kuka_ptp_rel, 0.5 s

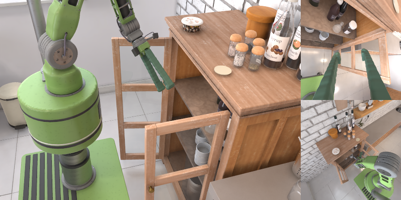R joints -18 20 142 94 -41 -98, 510 -76 1130, 38 -57 -73, 12 -75 65, 87. Torso joints 155. Camera 136 -1078 1898, 23 75 -62, 96 -28 2

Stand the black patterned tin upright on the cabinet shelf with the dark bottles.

PTP_REL {A1 -6.04, A2 -10.52, A3 -4.42, A4 10.91, A5 4.02, A6 -3.19}
GRIP(140.0)
